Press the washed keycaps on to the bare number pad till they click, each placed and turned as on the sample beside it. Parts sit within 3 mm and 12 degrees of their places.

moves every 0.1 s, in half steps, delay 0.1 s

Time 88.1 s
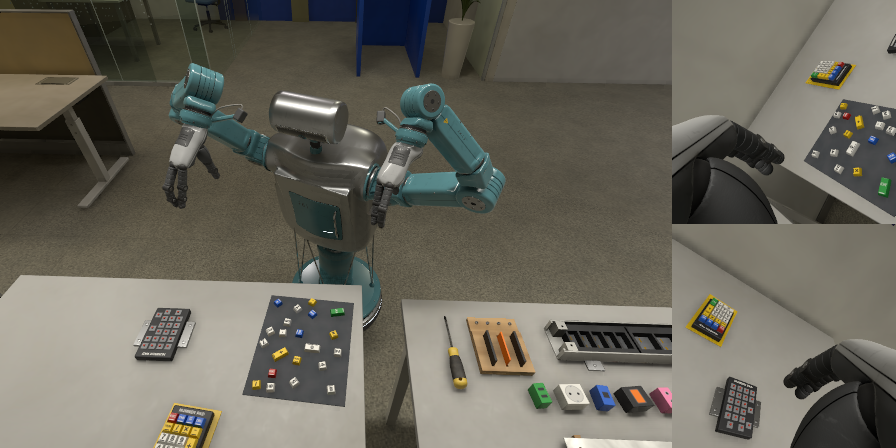C543 R422625407500600500455500410096t515488623i521606624m504606625e397614482 L527628397500600500544500590096t515512623i521394624m504394625e587634419

hold
R501496502 L500496500
R501486502e502492499 L501488502e501490502
R502474503e504484500 L502476503e501478506
R503464505498500501500e507472503 L501466506498500501500e502468508
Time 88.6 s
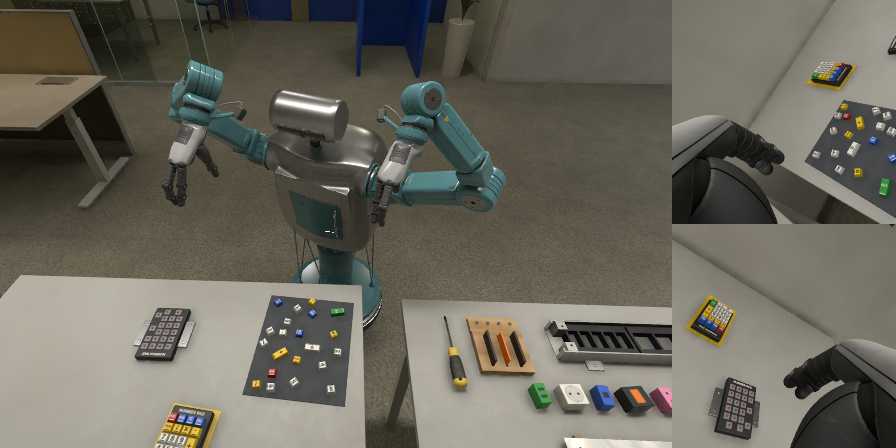C543 R422622408500600500456500410096t515488623i521606624m504606625e398612482 L528625397500600500544500590096t515512623i521394624m504394625e587631419

R502458503e509466504 L502458503e499462505
R501450502e516460504 L501448502e496454505
R500448500e518460503 L500448500e493452504
R500450500e516458504 L500452500e496454505
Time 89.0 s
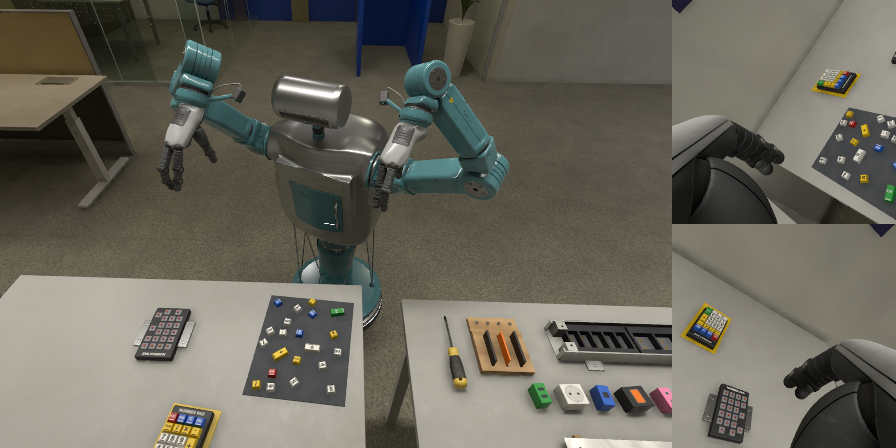C543 R422613408500600499455499411096t515488623i521606624m504606625e400606482 L528616398499600499544501590096t515512623i521394624m504394625e586624420

R500452500e515458505 L500454500e497456507
R500454500e513458506 L500454500e497456507
R500458500e513458506 L500456500e499458505
R499458498e513458506 L500456500e499458505
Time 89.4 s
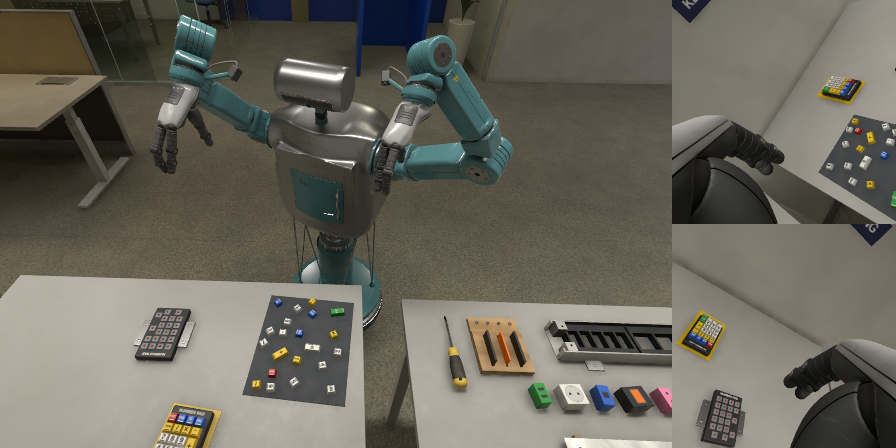C543 R422602408500600499455499410096t515488623i521606624m504606625e404597483 L528606398499600500544501590096t515512623i521394624m504394625e585615421

R499458498e513460506 L500456500e499458505
R500458500e510460505 L499460498e499460505
R499456498e514460503 L499458498e498458504
R499456498e515458505 L499456498e496456505
